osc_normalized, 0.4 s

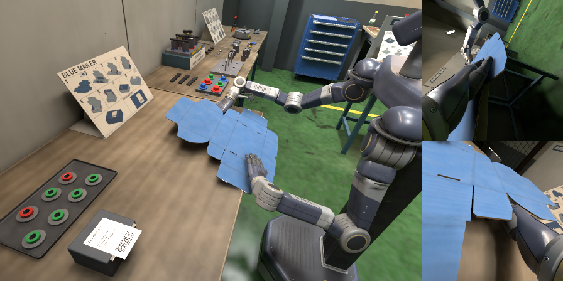R 636 -154 819, 9 24 -97, 34 90 26, 30, tips 56 104 74, 27 144 97, 5 153 102, -18 145 97, -40 124 85. L 431 167 803, 48 -34 -81, 8 94 -34, 30, tips 55 -104 74, 27 -144 96, 4 -154 102, -18 -145 97, -40 -123 85. Base. Camera 424 839 1481, 20 -77 -61, -95 -30 8

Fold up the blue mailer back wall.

[0.028, 0.163, -0.018, 0.030, -0.024, 0.078, 0.39, -0.013, 0.000, 0.000, 0.000, 0.000, 0.000, 0.000, 0.000, 0.000, 0.000, 0.000, 0.000, 0.000, 0.000, 0.000, -0.049, -0.111, 0.095, -0.039, 0.253, 0.172, 0.38, 0.000, 0.000, 0.000, -0.001, -0.009, -0.016, 0.000, 0.000, 0.000, 0.000, 0.000, 0.000, 0.000, 0.000, 0.000, 0.000, 0.000, 0.000]
